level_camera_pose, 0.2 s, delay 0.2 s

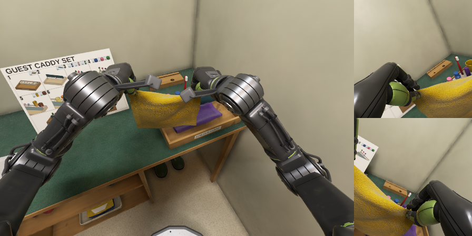R 56 331 413, -20 89 40, -16 -44 89, 1, tips 14 35 125, 20 51 126, 4 51 127, -13 46 122, -28 49 109. L -132 304 389, 7 90 44, 17 42 -89, 1, tips 16 -38 126, 22 -54 127, 4 -53 126, -13 -47 122, -27 -49 109. Base. Head 0 48. Camera 600, 0 75 67, 100 0 0
R514583353480589540484456589001t500500500i500500500m500500500r500500500l500500500 L467576347507590544517542411001t500500500i500500500m500500500r500500500l500500500 B500500500 E500500

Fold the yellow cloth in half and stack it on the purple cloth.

R515583353480589540484456588000t503524491i499486494m500491496 L468576347507590544517542411000t501474490i498516494m500507496r500499500 B497504514
